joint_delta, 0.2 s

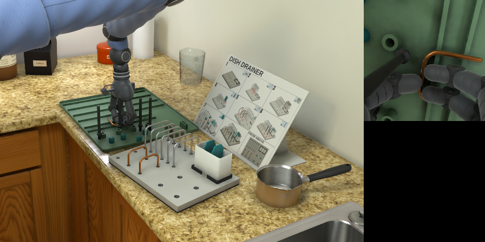R joints 98 14 -124 91 -63 8 95, 777 -40 15, -3 -9 -100, 32 94 -9, 1, tips 0 -15 158, 15 9 159, -15 8 159. Torso joints 843. Base. Camera -488 -1189 839, 74 52 -43, 59 -81 4

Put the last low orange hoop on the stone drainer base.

R510501501506496506503499t500502499i500499500m500499499
